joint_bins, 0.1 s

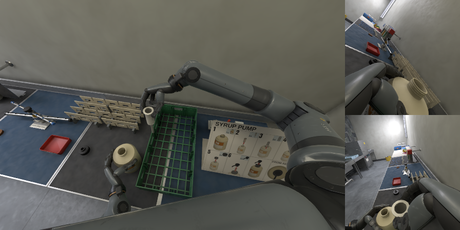R joints 44 53 -42 120 101 -57 24, 445 24 1171, -55 44 -71, 64 77 -2, 27, tips 17 24 124, 25 67 125, 6 67 124, -14 43 57. L joints -42 23 -24 104 -119 -36 -142, 375 187 950, 87 -45 -22, -46 -89 -1, 96, tips 17 21 118, 28 -100 125, 6 -104 125, -18 -102 121. Torso joints 815. Base. Head -10 53. Camera 123 -13 1561, 59 -11 -80, -17 -98 0

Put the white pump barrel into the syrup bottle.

135 117 121 126 122 127 132 32 128 128 128 128 128 128 128 128 128 128 128 128 128 128 128 128 128 128 128 242 128 128 128 128 128 128 128 128 128 128 128 128 128 128 128 128 128 128
